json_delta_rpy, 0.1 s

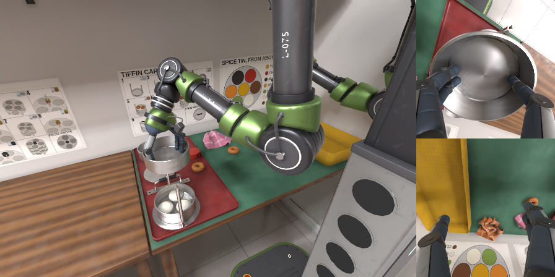R 417 -202 234, 18 0 -98, -17 99 -3, 126, tips 0 -75 146, 12 74 147, -12 74 147. L 281 399 232, 1 0 -100, -42 91 0, 82, tips 0 47 147, 12 -52 147, -12 -52 147. Base. Camera -228 466 570, 80 -33 -50, -40 -92 -4

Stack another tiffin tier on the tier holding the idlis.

{"left": {"position": {"x": -1.5, "y": -0.6, "z": -0.5}, "rotation": {"roll": 0.0, "pitch": 0.0, "yaw": 0.3}, "grip": 1.00, "index": {"index_x": 0.0, "index_y": -1.7, "index_z": -0.2}}}
